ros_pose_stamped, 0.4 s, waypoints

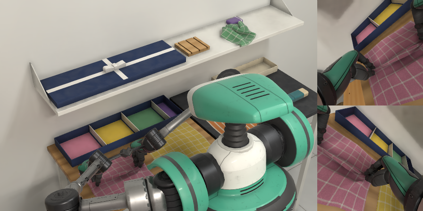R 505 51 797, 0 0 -100, 100 -3 0, 0, tips 16 36 125, 25 48 125, 5 46 125, -10 41 57, -22 41 52. L 511 237 797, -1 0 -100, -100 4 0, 0, tips 15 -36 125, 23 -50 126, 8 -49 126, -10 -41 56, -22 -41 51. Base. Camera -683 749 2119, 66 -44 -60, -55 -83 0
right_pose: {position: {x: 0.5048, y: 0.0508, z: 0.7970}, orientation: {x: 0.717, y: 0.698, z: -0.001, w: 0.001}}
right_gripper: {position: 0.0000}
right_thumb: {thumb_x: 0.0161, thumb_y: 0.0365, thumb_z: 0.1247}
right_index: {index_x: 0.0255, index_y: 0.0480, index_z: 0.1250}
right_middle: {middle_x: 0.0051, middle_y: 0.0459, middle_z: 0.1248}
right_ring: {ring_x: -0.0096, ring_y: 0.0413, ring_z: 0.0572}
right_little: {little_x: -0.0216, little_y: 0.0409, little_z: 0.0517}
left_pose: {position: {x: 0.5112, y: 0.2368, z: 0.7969}, orientation: {x: 0.693, y: -0.720, z: 0.000, w: 0.003}}
left_gripper: {position: 0.0000}
left_thumb: {thumb_x: 0.0149, thumb_y: -0.0362, thumb_z: 0.1254}
left_index: {index_x: 0.0231, index_y: -0.0499, index_z: 0.1256}
left_middle: {middle_x: 0.0085, middle_y: -0.0494, middle_z: 0.1263}
left_ring: {ring_x: -0.0103, ring_y: -0.0413, ring_z: 0.0564}
left_little: {little_x: -0.0217, little_y: -0.0413, little_z: 0.0512}
base: {forward: 0.0000, left: 0.0000, turn_left: 0.000}

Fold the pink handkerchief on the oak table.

right_pose: {position: {x: 0.4932, y: 0.0498, z: 0.8577}, orientation: {x: 0.716, y: 0.698, z: -0.001, w: 0.002}}
right_gripper: {position: 0.0003}
right_thumb: {thumb_x: 0.0172, thumb_y: 0.0563, thumb_z: 0.1173}
right_index: {index_x: 0.0212, index_y: 0.0390, index_z: 0.1213}
right_middle: {middle_x: 0.0054, middle_y: 0.0384, middle_z: 0.1200}
right_ring: {ring_x: -0.0107, ring_y: 0.0422, ring_z: 0.0562}
right_little: {little_x: -0.0212, little_y: 0.0409, little_z: 0.0515}
left_pose: {position: {x: 0.4984, y: 0.2384, z: 0.8575}, orientation: {x: 0.693, y: -0.721, z: 0.001, w: 0.006}}
left_gripper: {position: 0.0005}
left_thumb: {thumb_x: 0.0167, thumb_y: -0.0588, thumb_z: 0.1173}
left_index: {index_x: 0.0206, index_y: -0.0393, index_z: 0.1216}
left_middle: {middle_x: 0.0054, middle_y: -0.0399, middle_z: 0.1212}
left_ring: {ring_x: -0.0100, ring_y: -0.0426, ring_z: 0.0559}
left_little: {little_x: -0.0211, little_y: -0.0408, little_z: 0.0515}
base: {forward: 0.0000, left: -0.0003, turn_left: 0.000}
